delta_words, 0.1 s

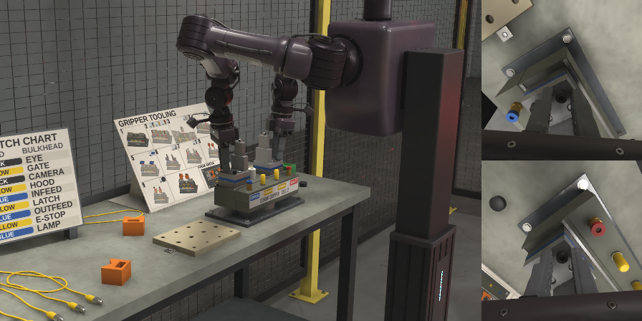R 122 517 2046, -8 100 -3, 35 0 -94, 20. L -39 517 1900, 8 100 3, -28 0 96, 20. Base. Camera 657, 0 25 97, 100 -1 0

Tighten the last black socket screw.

R right 0 ccw 29 L right 1 near 1 ccw 28 B500500500
